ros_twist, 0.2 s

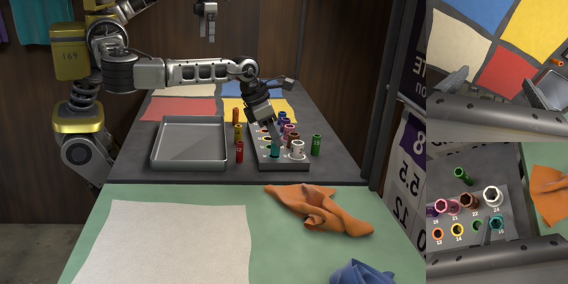R 442 -561 76, 44 -12 -89, -25 -97 1, 24. L 403 7 243, 0 0 -100, 0 -100 0, 110. Base. Camera 15 -1429 507, 25 87 -42, 96 -27 1

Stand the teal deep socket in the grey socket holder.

right_twist: {linear: {x: -0.003, y: 0.006, z: -0.009}, angular: {x: 0.00, y: 0.00, z: 0.00}}
right_gripper: {position: 0.001}
left_twist: {linear: {x: 0.000, y: 0.000, z: 0.000}, angular: {x: 0.00, y: 0.00, z: 0.00}}
left_gripper: {position: 0.110}
cmd_vel: {linear: {x: 0.000, y: 0.000}, angular: {z: 0.00}}
